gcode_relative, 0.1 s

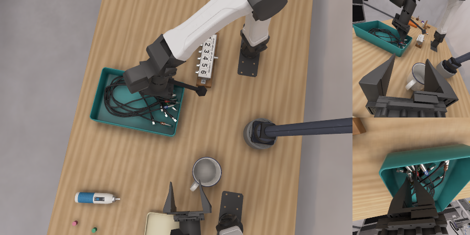R 320 -76 838, 15 13 -98, -9 99 12, 10. L 224 189 946, 22 -96 -17, -96 -24 14, 75. Camera 256 123 1628, 3 -16 -99, -99 -16 -1

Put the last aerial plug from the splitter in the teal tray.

T1 G91 G1 X0.0 Y0.0 Z0.0 A0.0 B0.0 C0.0 S0.2
